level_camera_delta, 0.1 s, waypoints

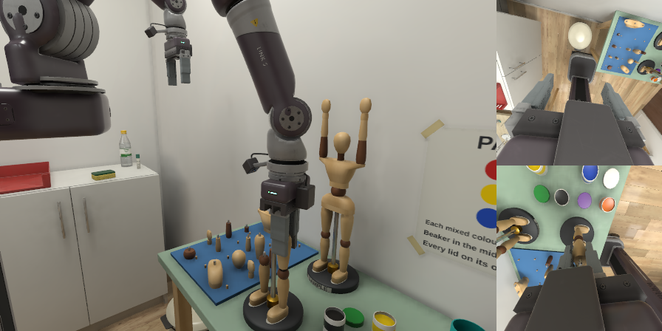R 65 238 439, -1 100 -2, -58 -2 -82, 26. L -228 -90 910, 0 100 0, 61 0 -79, 94. Base. Camera 400, 0 21 98, 100 0 0

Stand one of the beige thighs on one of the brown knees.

R500499500500500500475 L500500500500500500500 B501501500
